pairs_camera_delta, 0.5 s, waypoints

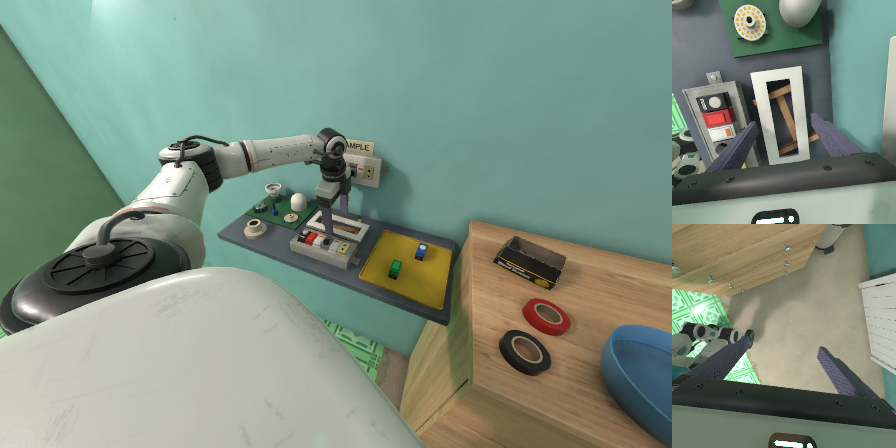R 503 443 -115, 0 79 61, 60 49 -63, 128. L 4 -12 728, 6 71 70, 44 -65 62, 99. Base. Head 53 38. Camera 1343, 0 -79 -61

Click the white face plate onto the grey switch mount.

R: position x=+0 y=+0 z=+0 | L: position x=+1 y=+14 z=+13 rotation rx=-0.7 ry=-0.2 rz=+0.1 | base forward=+0 left=+0 turn_left=+0.0 | head pan=-0.1 tilt=+0.0
